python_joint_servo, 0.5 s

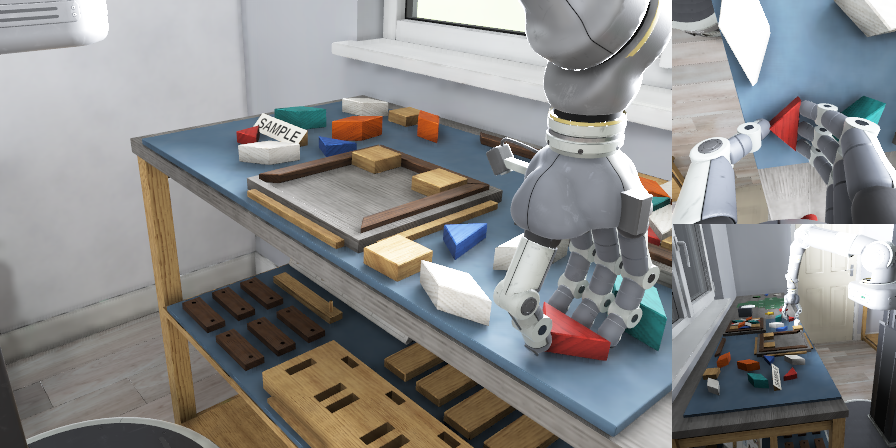R joints 45 68 -31 76 31 54 -96, 366 -589 42, 7 -2 -100, 98 -18 7, 36, tips 0 -31 176, 30 28 178, 0 28 178, -30 29 178. Torso joints 859. Base. Camera -117 -844 375, 57 71 -42, 78 -63 0
arm.servo_j([0.782, 1.179, -0.544, 1.326, 0.548, 0.950, -1.669])
arm.gripper.move(0.036)
arm.move_thumb(0.000, -0.031, 0.176)
arm.move_index(0.030, 0.028, 0.178)
arm.move_middle(0.000, 0.028, 0.178)
arm.move_ring(-0.030, 0.029, 0.178)
torso.move(0.859)
base.move(0.000, 0.000, 0.000)

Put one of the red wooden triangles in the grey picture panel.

arm.servo_j([0.723, 1.068, -0.578, 1.422, 0.527, 0.983, -1.671])
arm.gripper.move(0.021)
arm.move_thumb(0.000, -0.015, 0.171)
arm.move_index(0.030, 0.019, 0.176)
arm.move_middle(0.000, 0.022, 0.176)
arm.move_ring(-0.030, 0.020, 0.176)
